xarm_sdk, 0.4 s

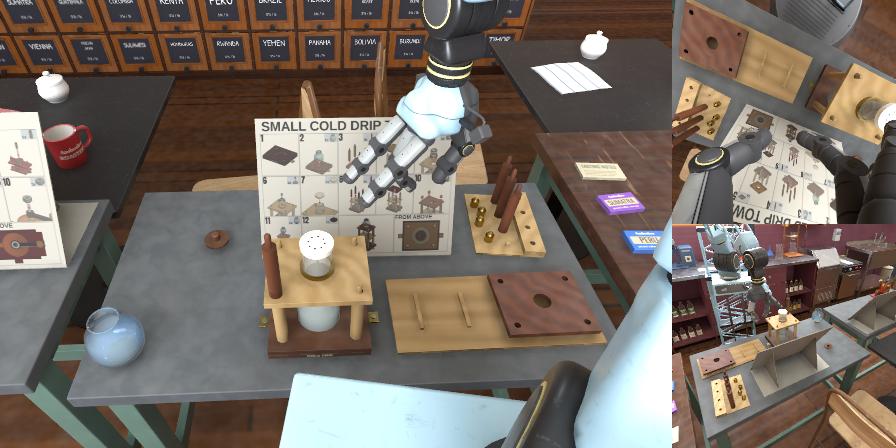R 563 91 290, -1 2 -100, -50 86 2, 33, tips 0 -29 176, 30 125 157, 0 27 178, -30 125 157. Camera -33 167 765, 70 9 -71, 13 -99 1
arm.set_servo_cartesian([563.4, 91.0, 290.0, 178.6, 0.1, -149.8])
arm.set_gripper_position(182)
arm.move_thumb(0.0, -28.8, 175.9)
arm.move_index(30.3, 124.8, 156.9)
arm.move_middle(0.0, 27.0, 178.1)
arm.move_ring(-30.3, 124.6, 157.0)

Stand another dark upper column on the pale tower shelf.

arm.set_servo_cartesian([626.5, 11.3, 260.6, 179.5, 0.1, -145.9])
arm.move_thumb(0.0, -28.8, 176.0)
arm.move_index(30.3, 124.5, 157.2)
arm.move_middle(0.0, 27.2, 178.2)
arm.move_ring(-30.3, 124.2, 157.2)
